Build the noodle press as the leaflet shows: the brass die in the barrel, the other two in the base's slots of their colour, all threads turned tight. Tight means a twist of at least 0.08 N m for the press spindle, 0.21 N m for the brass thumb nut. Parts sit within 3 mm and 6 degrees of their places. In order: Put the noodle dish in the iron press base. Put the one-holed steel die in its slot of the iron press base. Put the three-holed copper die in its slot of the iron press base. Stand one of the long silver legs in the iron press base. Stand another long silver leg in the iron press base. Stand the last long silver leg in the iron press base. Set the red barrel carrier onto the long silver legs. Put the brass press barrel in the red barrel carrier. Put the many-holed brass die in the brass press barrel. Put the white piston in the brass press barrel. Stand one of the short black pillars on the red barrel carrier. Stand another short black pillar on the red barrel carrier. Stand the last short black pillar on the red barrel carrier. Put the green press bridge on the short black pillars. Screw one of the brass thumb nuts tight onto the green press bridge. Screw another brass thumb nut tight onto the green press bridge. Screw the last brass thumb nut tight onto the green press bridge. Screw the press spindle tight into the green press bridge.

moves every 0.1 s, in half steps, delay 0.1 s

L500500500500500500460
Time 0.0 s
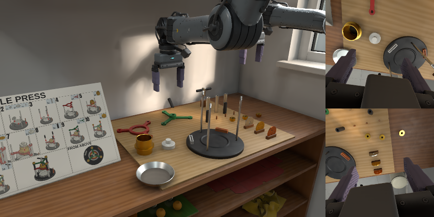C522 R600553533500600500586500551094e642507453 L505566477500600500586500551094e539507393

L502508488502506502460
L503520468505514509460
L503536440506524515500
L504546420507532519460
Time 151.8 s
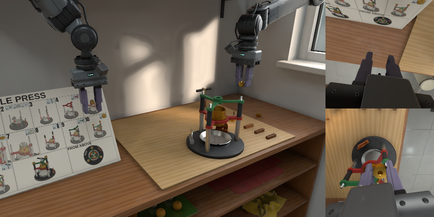C522 R576563478500600501573501431027e647482523 L446570428500600500586500551030e419448377

R498516486498486498500e474518514
Re491508503
hold
R500500500500502500500
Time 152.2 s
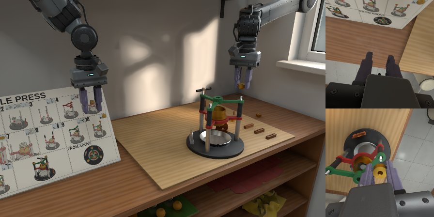C522 R574565474500600500583500444027e640487525 L446570428500600500586500551030e419448377

hold
R500502500
R500516498
R500532498e443500566
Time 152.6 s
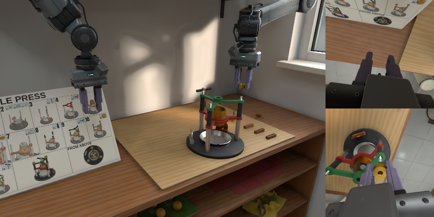C522 R574565474500600500582500443027e640487525 L446570428500600500586500551030e420448377

R502536502e433498568
R504532503500500500500e442496550
R506528499e455498531
R502524500500504500500e466500521
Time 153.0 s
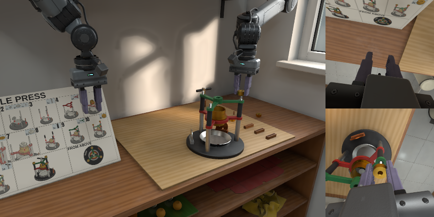C522 R574572474500600500582500443027e627486538 L446570428500600500586500551030e419448377

R500514500500542500500e500502500
R500504498498586500500e538500476
R498504500500610500500
R498502502500614500500
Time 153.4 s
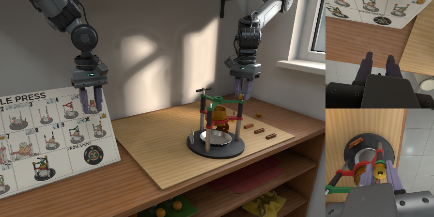C522 R575575474500600500560500420027e627486538 L446570428500600500586500551030e419448377

R495502503500616500500e558500452
R495502503500616500500
R495502503500616500500
R495502505502610500500e538500451
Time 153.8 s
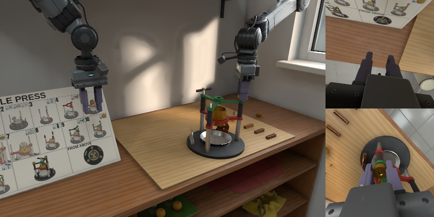C522 R575575473500600500478500402027e638486529 L446570428500600500586500551030e419448377

R497502506502572500500
R497502508500528500500
hold
hold
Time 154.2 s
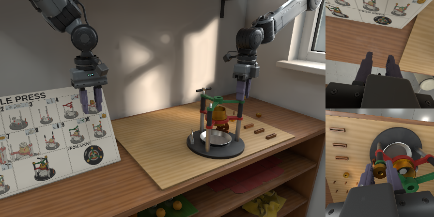C522 R575575473500600499431500427027e644486521 L446570428500600500586500551030e419448377

R497504508502500500510
R497504508502500500504
hold
hold
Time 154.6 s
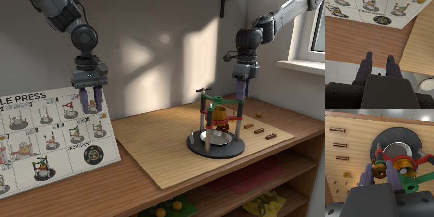C522 R575575473500600499431500428027e644486521 L446570428500600500586500551030e419448377

R500502502
R509498483
R517498470
R519498483
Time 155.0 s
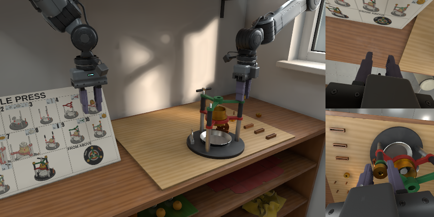C522 R576576472500600500431500428031e641487525 L446570428500600500586500551030e419448377

R516498502
R490500527e518490491
R456500546500500502500e519504469
R452500545e510514463
